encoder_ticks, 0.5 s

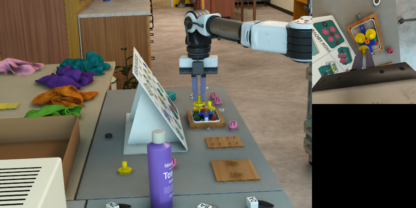R joints -55 84 91 126 95 93 41, 626 -59 84, 0 -1 -100, -92 38 0, 10. Torso joints 576. Base. Camera 1100 1297 497, -23 -93 -29, -97 26 -4
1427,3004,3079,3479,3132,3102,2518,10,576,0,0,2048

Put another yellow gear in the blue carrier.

1421,2998,3095,3478,3146,3094,2523,7,576,0,0,2048
